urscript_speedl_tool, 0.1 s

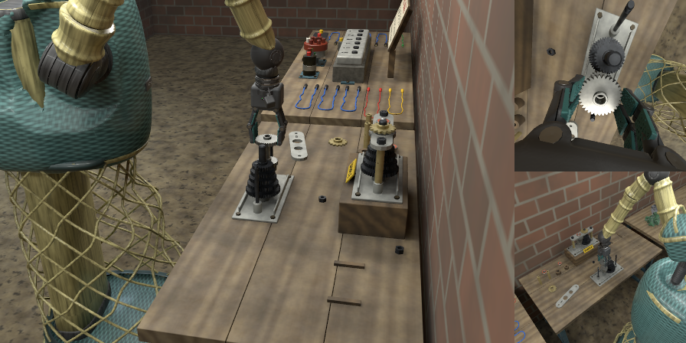R 12 610 1449, -2 100 1, -97 -2 23, 63. Base. Camera 784, -1 44 90, 100 3 0

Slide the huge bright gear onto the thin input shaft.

speedl(in_tool([-0.002, 0.002, 0.018, 0.00, 0.00, 0.00]), a=5)
rq_move(145)
set_base([0.000, 0.000, 0.00])
